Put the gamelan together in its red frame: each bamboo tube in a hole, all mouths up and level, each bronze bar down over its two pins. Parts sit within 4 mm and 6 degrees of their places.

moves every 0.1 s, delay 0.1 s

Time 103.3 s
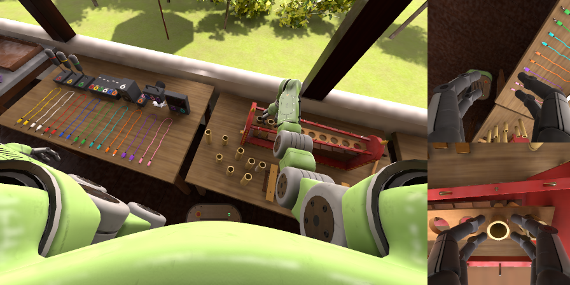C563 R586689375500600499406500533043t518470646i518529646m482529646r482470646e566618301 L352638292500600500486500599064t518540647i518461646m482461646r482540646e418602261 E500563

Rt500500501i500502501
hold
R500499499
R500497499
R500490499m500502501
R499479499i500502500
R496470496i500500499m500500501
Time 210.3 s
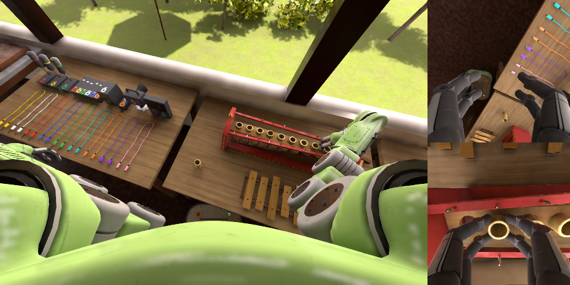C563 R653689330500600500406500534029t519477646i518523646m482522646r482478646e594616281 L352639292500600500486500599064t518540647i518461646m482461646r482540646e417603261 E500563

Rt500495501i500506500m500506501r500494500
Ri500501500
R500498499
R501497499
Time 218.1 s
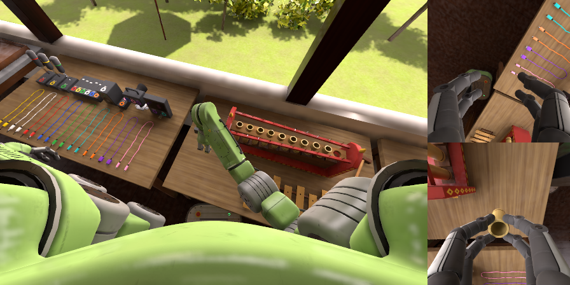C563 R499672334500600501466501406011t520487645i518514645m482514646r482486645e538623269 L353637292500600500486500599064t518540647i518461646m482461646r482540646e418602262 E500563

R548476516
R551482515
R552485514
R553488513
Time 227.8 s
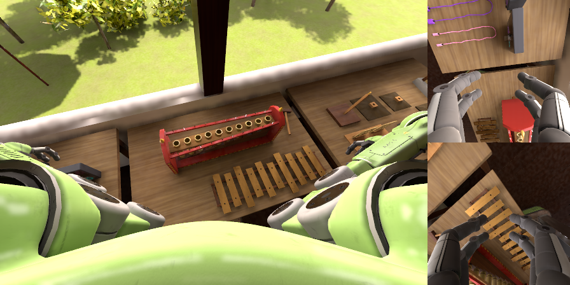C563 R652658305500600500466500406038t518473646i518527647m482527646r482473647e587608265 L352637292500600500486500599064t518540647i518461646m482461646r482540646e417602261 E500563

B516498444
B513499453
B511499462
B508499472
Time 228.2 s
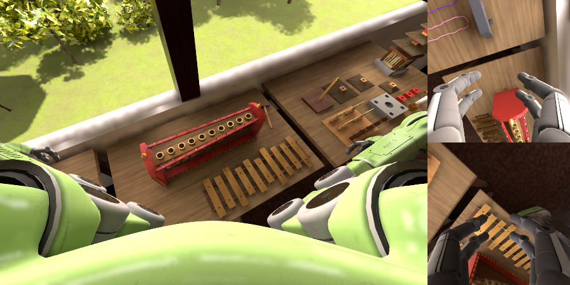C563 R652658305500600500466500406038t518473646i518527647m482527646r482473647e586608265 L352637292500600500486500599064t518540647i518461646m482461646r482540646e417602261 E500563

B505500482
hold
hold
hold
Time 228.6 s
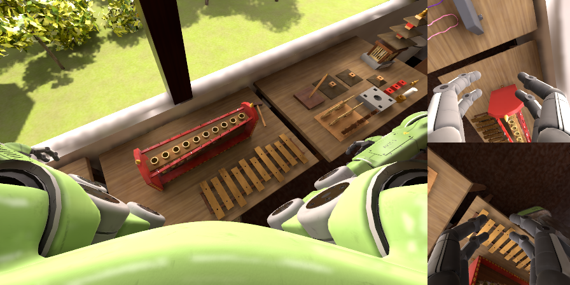C563 R652658305500600500466500406038t518473646i518527647m482527646r482473647e587608265 L352637292500600500486500599064t518540647i518461646m482461646r482540646e417602261 E500563

hold
hold
hold
R490508503500503500500t500494500i500506500m500506500r500494500
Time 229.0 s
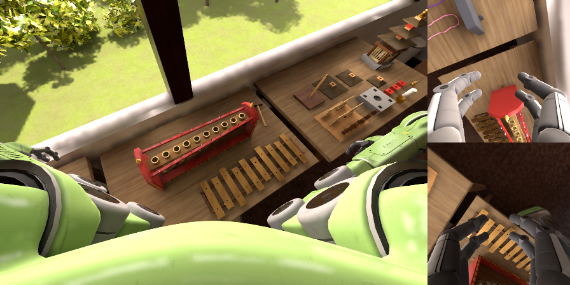C563 R652658305500600500466500406038t518473646i518527647m482527646r482473647e587608266 L352637292500600500486500599064t518540647i518461646m482461646r482540646e417602262 E500563

R478517506500507500500t500489500i500512500m500511500r500488500
R468525508500510500500t500489500i500512500m500512500r500488500
R463530510500512500500
R460534511500512500500
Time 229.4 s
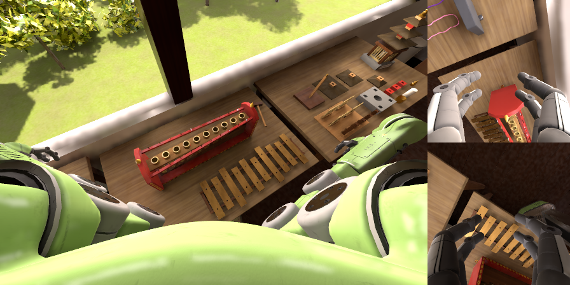C563 R640668309500600500453500412061t518461646i518539647m482539647r482462647e578616264 L352637292500600500486500599064t518540647i518461646m482461646r482540646e417602262 E500563

R460534512501512500500
R460535512501513500500
R461535512500513501500
R461534511500512501500
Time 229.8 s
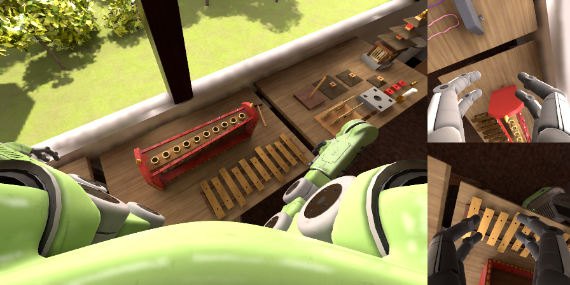C563 R622683315501600500437500422063t518460646i518540647m482540646r482460647e568625261 L352637292500600500486500599064t518540647i518461646m482461646r482540646e418602262 E500563

R461534511501512500500
R461535512501513500500
R461535512500513500500
R462535511500512500500
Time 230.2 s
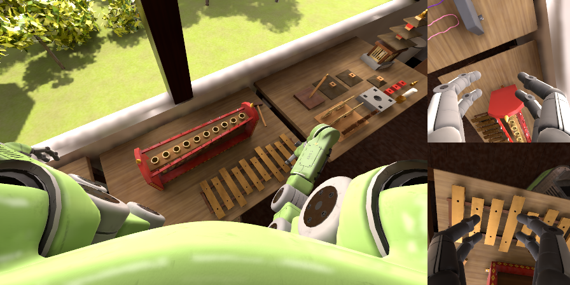C563 R605699321501600499424500435063t518460646i518540647m482540646r482460647e561632258 L352637292500600500486500599064t518540647i518461646m482461646r482540646e418602262 E500563

R463537511501512501500
R467539510501511501500
R472538509501509500500
R481532505501506500500
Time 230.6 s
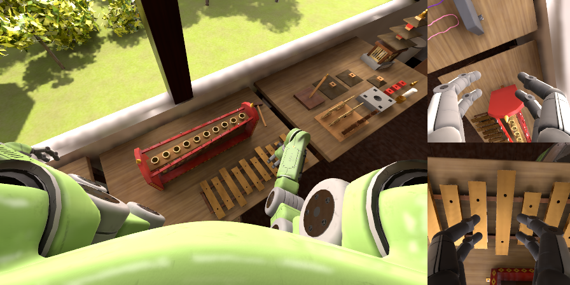C563 R590716326501600499415500448063t518460646i518540647m482540646r482460647e558637258 L352637292500600500486500599064t518540647i518461646m482461646r482540646e418602262 E500563

R491525502501504501500
R498513501
hold
hold
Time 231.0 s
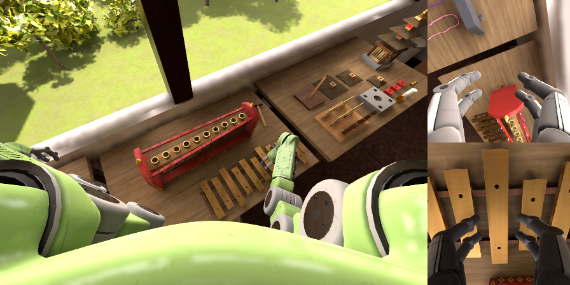C563 R588722327500600499413500451063t518460646i518540647m482540646r482460647e558639259 L352637292500600500486500599064t518540647i518461646m482461646r482540646e418602262 E500563

hold
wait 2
R501500500
R502500500
hold
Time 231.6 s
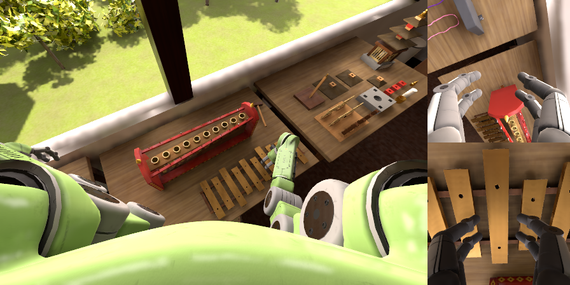C563 R588722327500600500413500451063t518460646i518540647m482540646r482460647e558639259 L352637292500600500486500599064t518540647i518461646m482461646r482540646e418602262 E500563

hold
hold
R500509499t500506500i500494500m500494500r500506500
R500517499t500511500i500489500m500489500r500511500
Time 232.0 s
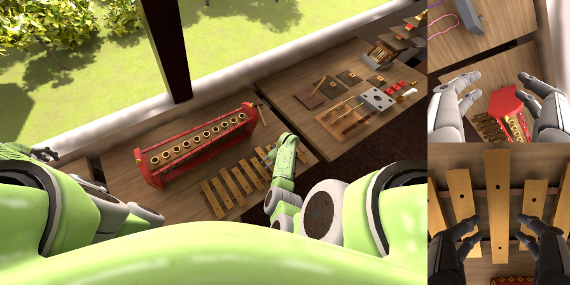C563 R588724327500600500413500451061t518462646i518539647m482539647r482461647e558639260 L352637292500600500486500599064t518540647i518461646m482461646r482540646e418602262 E500563

R500516500t500512500i500488500m500488500r500512500
R500511500t500511500i500488500m500488500r500512500
Rt500504499i500494499m500494499r500506499
R500501498t500508497i500487496m500488496r500512496
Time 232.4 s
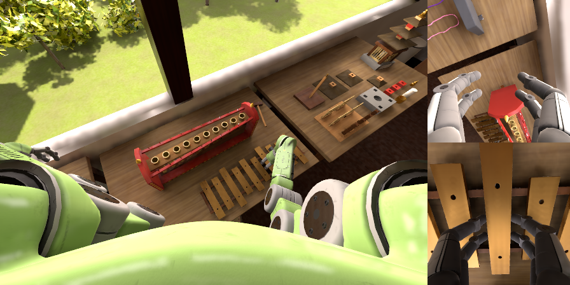C563 R588729327500600500413500451039t518473647i518528647m482528647r482473647e558640261 L352637292500600500486500599064t518540647i518461646m482461646r482540646e418602262 E500563

Rt500514496i500479493m500480494r500519494
Rt500515496i500479493m500480494r500521493
hold
R501499499
R501492500
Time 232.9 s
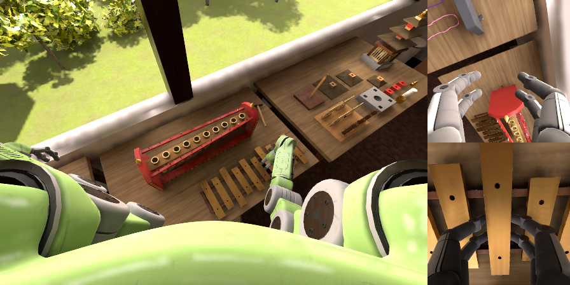C563 R588729327500600500413500451036t518474646i518526646m482526646r482474646e558640261 L352637292500600500486500599064t518540647i518461646m482461646r482540646e418602262 E500563

R501484500
R501476501
R500472500
R500479499
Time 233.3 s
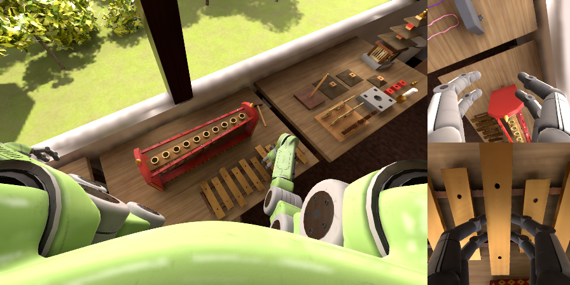C563 R587721326500600500413500451036t518474646i518526646m482527646r482474646e557639258 L352637292500600500486500599064t518540647i518461646m482461646r482540646e417602261 E500563

hold
hold
hold
R497482502
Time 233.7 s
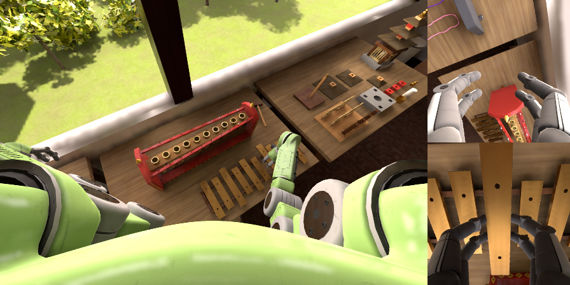C563 R588720327500600500413500451036t518474646i518526646m482527646r482474646e557638258 L352637292500600500486500599064t518540647i518461646m482461646r482540646e417602262 E500563

R493465504
R489454507
R484450508
R482447510499500501500
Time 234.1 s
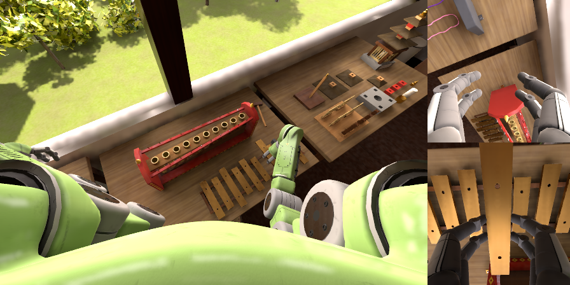C563 R583703330500600500413500451036t518474646i518526646m482527646r482474646e556635257 L352637292500600500486500599064t518540647i518461646m482461646r482540646e417602261 E500563

R481447510
R478449511
R475452513499500502500
R468459515
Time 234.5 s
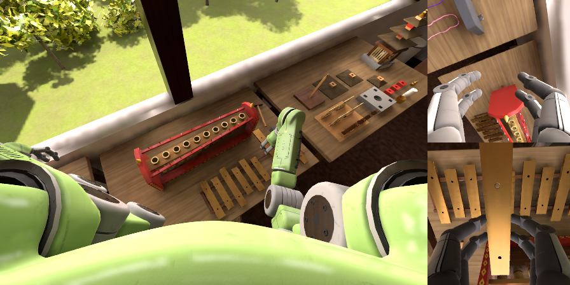C563 R573682335499600499413498451036t518474646i518526646m482527646r482474646e555629261 L352637292500600500486500599064t518540647i518461646m482461646r482540646e417602261 E500563

R462466517499500502500
R456473517499500502500
R454477517499500502500
R452481515499500503500e490486519
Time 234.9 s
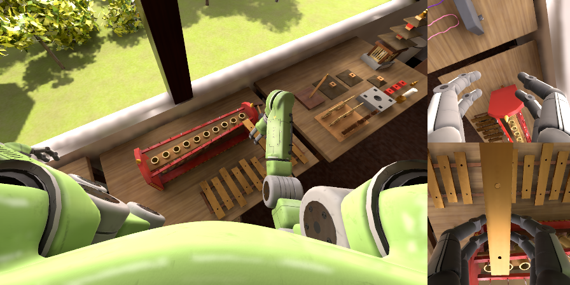C563 R555670343497600497413496451036t518474646i518526646m482526646r482474646e552624269 L352637292500600500486500599064t518540647i518461646m482461646r482540646e418602261 E500563

R451483513499500503500e488488519
R450486511499500503500e486492519
R449488509e485494518
R449489507499500502500e484494516
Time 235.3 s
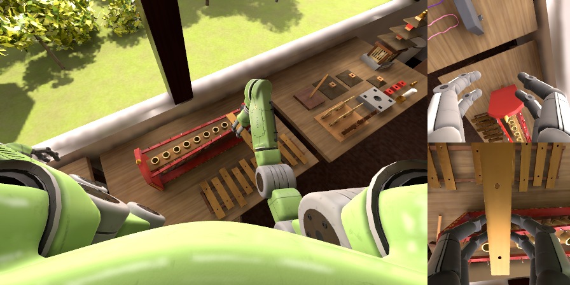C563 R533665348494600496413493451036t518474646i518526646m482526646r482474646e547621276 L352638292500600500486500599064t518540647i518461646m482461646r482540646e418603261 E500563

R448490504499500503500e483494515
R448491501499500503500e482495512
R448492499500500503500e481495511
R448493496500500503500
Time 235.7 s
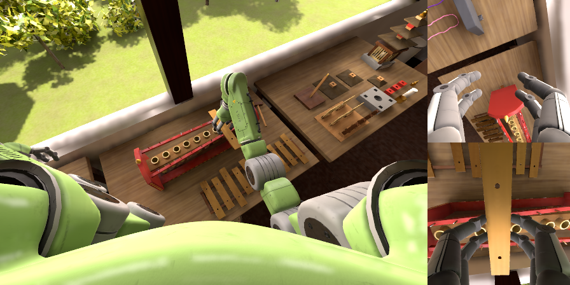C563 R510662350491599494413489451036t518474646i518526646m482526646r482474646e539618282 L352637292500600500486500599064t518540647i518461646m482461646r482540646e418602261 E500563

R448494493499500503500
R448495491499500503500
R449495489499500503500
R450496486
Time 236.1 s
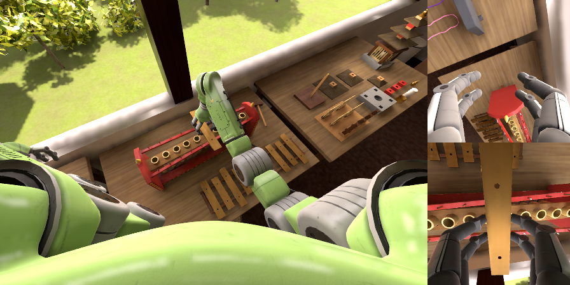C563 R487661347488599492414486452036t518474646i518526646m482526646r482474646e529617285 L353637292500600500486500599064t518540647i518461646m482461646r482540646e418602261 E500563

R450496484500500503500
R451496481499500503500
R452496479499500503500
R453497477499500503500
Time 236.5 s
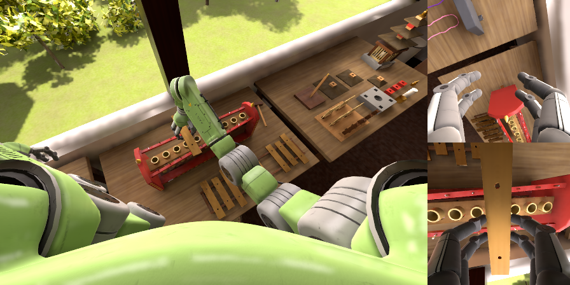C563 R464660340485598490414483452036t518474646i518526646m482526646r482474646e519616286 L353637292500600500486500599064t518540647i518461646m482461646r482540646e418602261 E500563

R454498475499500503500
R455499473499500503500
R456500472500500503500
R457504471500500503500
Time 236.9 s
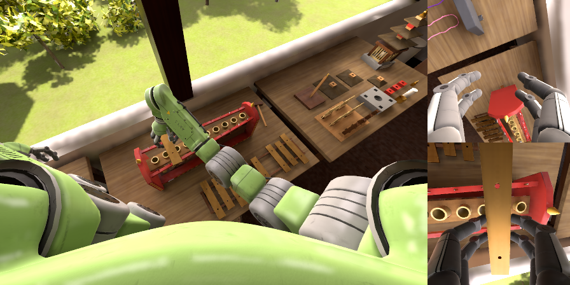C563 R444661329483598489415479452036t518474646i518526646m482526646r482474646e510616283 L353637292500600500486500599064t518540647i518461646m482461646r482540646e419602261 E500563

R461509471499500503500
R471516476
R481522484500500502500
R492524492
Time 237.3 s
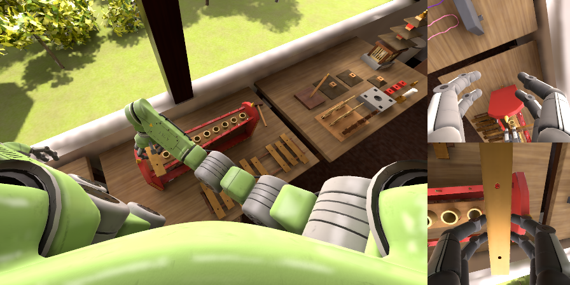C563 R430669319481597488415477452036t518474646i518526646m482526646r482474646e504616280 L353637292500600500486500599064t518540647i518461646m482461646r482540646e419602261 E500563

R499521498
R503512500
R503502500
hold
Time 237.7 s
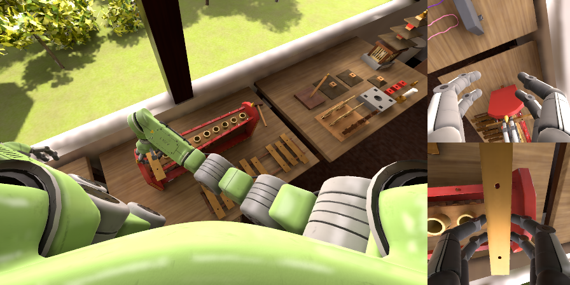C563 R429676319480597488415477452036t518474646i518526646m482526646r482474646e504618280 L353637292500600500486500599064t518540647i518461646m482461646r482540646e419602261 E500563

hold
hold
hold
hold
R502496499
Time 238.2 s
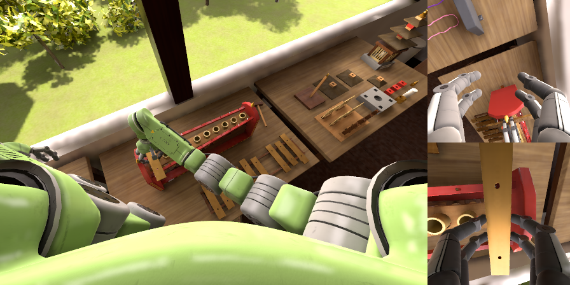C563 R429676319480597488415477452036t518474646i518526646m482526646r482474646e504618280 L353637292500600500486500599064t518540647i518461646m482461646r482540646e419602261 E500563

hold
hold
hold
R501502499
R501508499
